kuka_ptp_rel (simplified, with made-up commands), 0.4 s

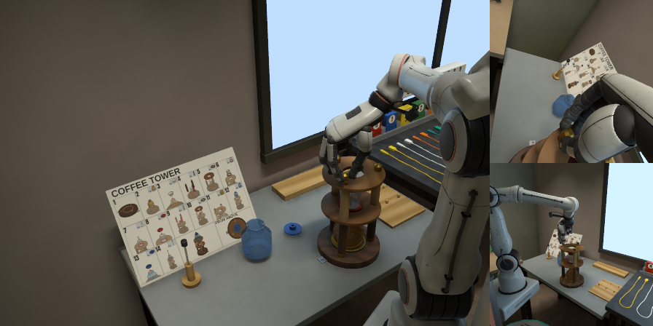R joints 53 -13 115 7 99 -129, 371 -190 315, -1 0 -100, 77 64 -1, 10, tips 21 50 177, 34 80 178, 8 83 177, -14 61 79, -31 60 72. Torso joints 396. Base. Camera -84 663 935, 59 -62 -52, -75 -66 -7

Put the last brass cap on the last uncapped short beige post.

PTP_REL {A1 0.00, A2 -0.12, A3 0.72, A4 0.33, A5 -0.64, A6 -0.09}
GRIP(0.0)
